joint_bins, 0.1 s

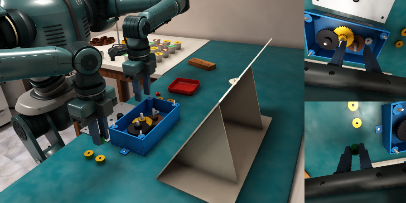R joints 98 52 -103 117 -88 81 -116, 399 -200 110, -1 1 -100, 0 100 1, 17. L joints 94 21 -96 109 -88 85 -92, 375 23 119, 0 0 -100, 0 100 0, 38. Torso joints 413. Base. Camera 806 -548 487, -50 72 -49, 84 54 -7

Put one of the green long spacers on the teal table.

121 131 124 127 120 122 125 31 127 115 128 113 128 128 126 88 128 128 128 128
